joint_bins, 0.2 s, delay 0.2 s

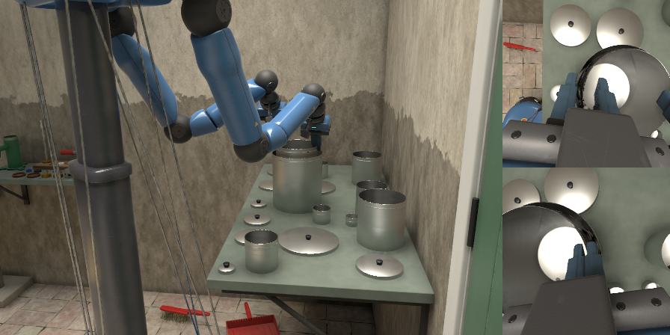R joints -6 17 99 12 -87 -20, 619 -114 228, 44 26 -86, 48 -88 -2, 4. L joints -35 20 102 -30 -105 52, 548 15 273, 46 26 -85, 48 -88 0, 26. Torso joints 769. Base. Camera -559 -1034 584, 66 70 -28, 73 -69 -3

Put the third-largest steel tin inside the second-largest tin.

128 128 129 128 128 128 0 128 125 122 129 136 133 71 128 128 128 128
